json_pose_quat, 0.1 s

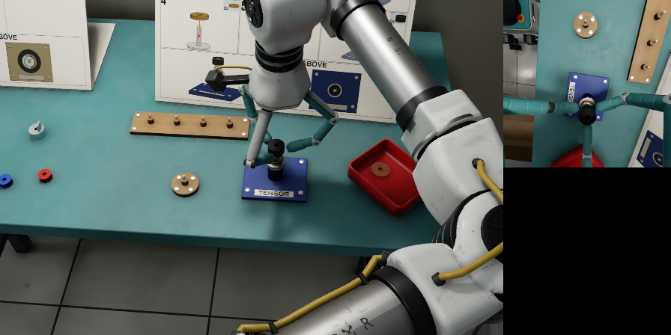R 523 -390 928, 0 0 -100, 88 -47 0, 29, tips 0 -21 167, 19 10 167, -19 11 167. Base. Camera -38 -342 1622, 62 -1 -78, -4 -100 -1
{"arm": {"position": [0.523, -0.390, 0.928], "rotation": [0.000, -0.856, -0.516, -0.001], "gripper": 0.029, "thumb": [0.000, -0.021, 0.167], "index": [0.019, 0.010, 0.167], "middle": [-0.019, 0.011, 0.167]}, "base": [0.000, 0.000, 0.000]}

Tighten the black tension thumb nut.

{"arm": {"position": [0.524, -0.390, 0.929], "rotation": [0.001, -0.673, -0.739, -0.001], "gripper": 0.027, "thumb": [0.000, -0.019, 0.167], "index": [0.017, 0.009, 0.167], "middle": [-0.017, 0.010, 0.167]}}
